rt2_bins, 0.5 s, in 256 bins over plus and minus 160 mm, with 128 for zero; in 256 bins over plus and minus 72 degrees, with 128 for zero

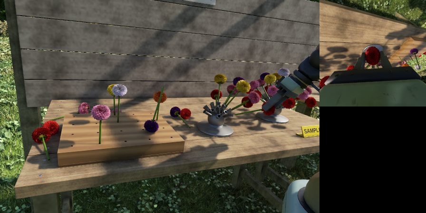R 240 -300 144, 52 5 -85, 27 94 22, 41. Base. Camera 205 537 349, 49 -82 -30, -84 -53 8

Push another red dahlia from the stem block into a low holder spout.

0 132 127 125 128 127 127 167 128 128 128
